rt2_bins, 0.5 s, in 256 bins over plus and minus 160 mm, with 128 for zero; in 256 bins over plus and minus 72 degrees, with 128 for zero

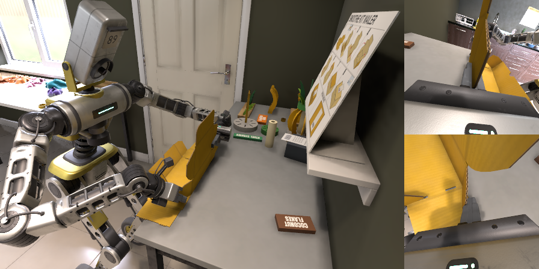R 488 -74 853, 33 60 -72, 94 -15 31, 0. L 473 186 929, 11 -99 -9, -99 -12 5, 2. Base. Camera 796 -565 1407, -39 79 -47, 89 45 2

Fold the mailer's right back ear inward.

0 96 169 127 128 128 128 255 128 128 128 128 128 128 255 128 128 128
